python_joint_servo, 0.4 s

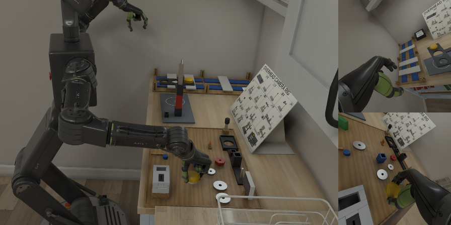R joints 106 100 -113 90 113 -54 -44, 376 -547 957, 0 1 -100, 91 41 0, 42, tips 15 18 124, 24 76 125, 6 76 125, -10 41 58, -21 40 52. L joints 109 86 -60 122 87 -95 38, 372 376 1248, 17 2 -98, -98 -8 -17, 60, tips 15 -10 124, 24 -84 126, 6 -85 126, -10 -40 66, -21 -39 59. Torso joints 452. Base. Camera 5 -1378 1667, 28 84 -46, 96 -28 5
right.servo_j([1.848, 1.751, -1.975, 1.562, 1.969, -0.935, -0.772])
right.gripper.move(0.042)
right.move_thumb(0.015, 0.018, 0.124)
right.move_index(0.024, 0.076, 0.125)
right.move_middle(0.006, 0.076, 0.125)
right.move_ring(-0.010, 0.041, 0.058)
right.move_little(-0.021, 0.040, 0.052)
left.servo_j([1.900, 1.506, -1.052, 2.138, 1.511, -1.650, 0.671])
left.gripper.move(0.060)
left.move_thumb(0.015, -0.010, 0.124)
left.move_index(0.024, -0.084, 0.126)
left.move_middle(0.006, -0.085, 0.126)
left.move_ring(-0.010, -0.040, 0.066)
left.move_little(-0.021, -0.039, 0.059)
torso.move(0.452)
base.move(0.000, 0.000, 0.000)

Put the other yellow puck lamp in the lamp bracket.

right.servo_j([1.852, 1.770, -1.915, 1.609, 1.927, -0.984, -0.711])
right.gripper.move(0.027)
right.move_thumb(0.017, 0.046, 0.116)
right.move_index(0.023, 0.061, 0.122)
right.move_middle(0.006, 0.060, 0.121)
right.move_ring(-0.010, 0.043, 0.056)
right.move_little(-0.021, 0.041, 0.051)
left.gripper.move(0.059)
left.move_index(0.024, -0.085, 0.126)
